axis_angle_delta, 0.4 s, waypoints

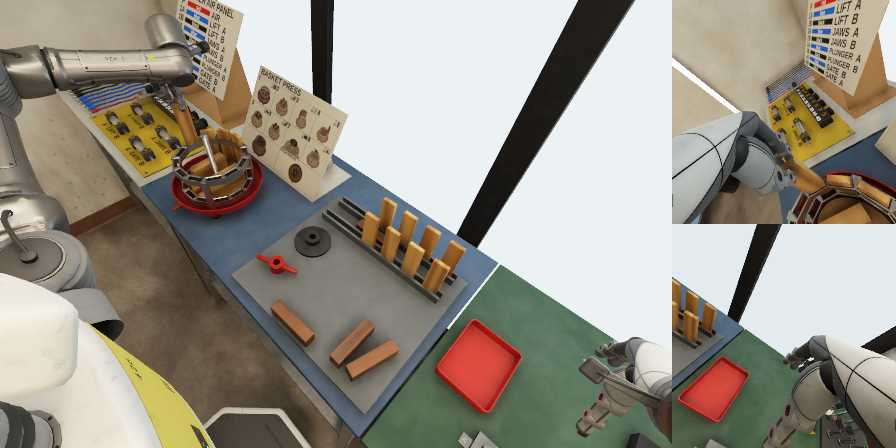R 558 -359 305, 0 0 -100, 100 0 0, 104, tips 9 -10 133, 25 112 135, 7 113 135, -11 113 131. L 497 739 276, 0 -2 -100, 10 -99 2, 7, tips 16 -37 135, 26 -59 136, 7 -61 136, -11 -47 60. Base. Camera 211 -175 782, 47 44 -77, 71 -70 3

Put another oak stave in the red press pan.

right position: -0.1 0.0 0.0; rotation: 0.99 -0.13 -0.01 0.1
left position: -0.1 0.0 -6.9; rotation: 0.45 -0.76 -0.48 0.1; gripper: 0.0; thumb: 0.0 -1.8 -0.6; index: -0.3 1.1 -0.4; middle: -0.1 0.8 -0.4; ring: 0.0 0.1 0.0
base: 0.0 0.0 0.0
